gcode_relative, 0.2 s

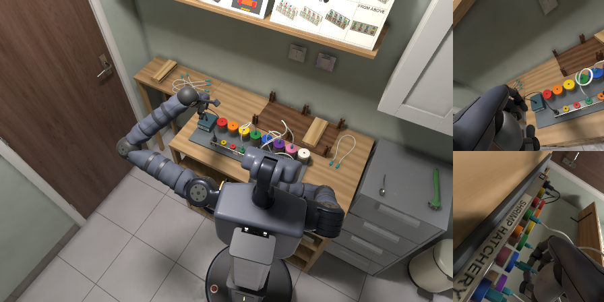R 485 55 970, 87 -46 -18, 47 89 0, 1, tips 18 35 106, 18 57 108, 7 45 62, -10 43 56, -22 42 51. L 420 322 1251, 0 1 -100, -100 0 0, 15, tips 17 -26 106, 17 -68 108, 7 -44 74, -10 -41 66, -21 -39 60. Base. Camera -403 -20 2204, 56 17 -81, 26 -97 -3

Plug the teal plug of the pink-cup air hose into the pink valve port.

T1 G91 G1 X0.5 Y0.1 Z-0.4 A0.0 B0.0 C0.0 S0.0
